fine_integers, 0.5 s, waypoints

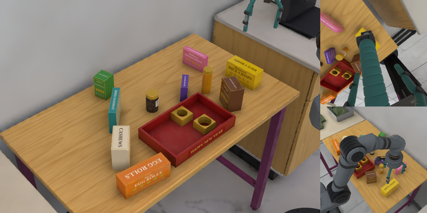R 560 -71 280, 0 0 -100, 0 -100 0, 128. Base. Camera -316 1287 1216, 54 -52 -66, -68 -73 2
56028,-7115,28049,-31386,4,-39,12800,0,0,0

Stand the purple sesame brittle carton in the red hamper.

56026,-7041,28055,-31412,8,-39,12800,13,13593,-22
